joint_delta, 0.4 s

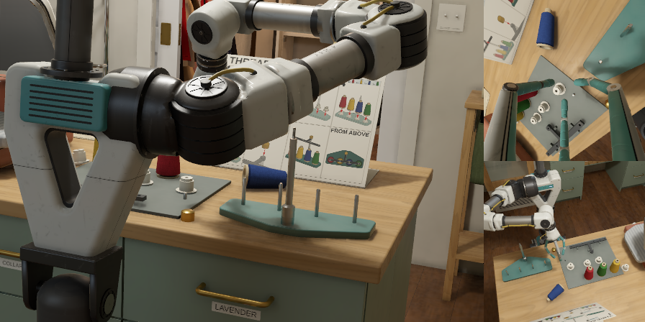R joints 117 38 -97 115 -91 78 75, 514 -36 1018, 37 11 -92, -93 -3 -38, 48, tips 0 -30 199, 26 15 199, -27 16 199. Torso joints 295. Base. Camera -1018 -604 1414, 92 30 -25, 32 -94 6

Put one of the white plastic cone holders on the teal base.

R441419484423467444297499i500500500m500500500
